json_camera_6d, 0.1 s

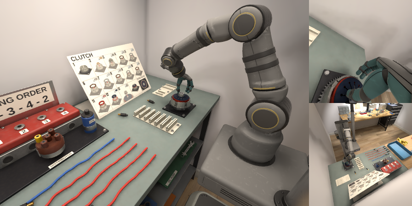R 151 -60 827, -4 86 51, 92 -18 36, 38, tips 15 12 105, 20 63 105, 6 63 105. Base. Camera 452, 3 -86 -51
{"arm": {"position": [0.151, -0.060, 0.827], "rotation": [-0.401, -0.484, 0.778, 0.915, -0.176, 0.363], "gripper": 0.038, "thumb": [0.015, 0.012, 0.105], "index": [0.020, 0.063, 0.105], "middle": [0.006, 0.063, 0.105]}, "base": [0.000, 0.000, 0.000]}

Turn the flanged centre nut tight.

{"arm": {"position": [0.161, -0.060, 0.826], "rotation": [-0.401, -0.483, 0.779, 0.915, -0.177, 0.362], "gripper": 0.029, "thumb": [0.012, 0.021, 0.104], "index": [0.020, 0.063, 0.105], "middle": [0.006, 0.063, 0.105]}, "base": [0.000, 0.000, 0.000]}
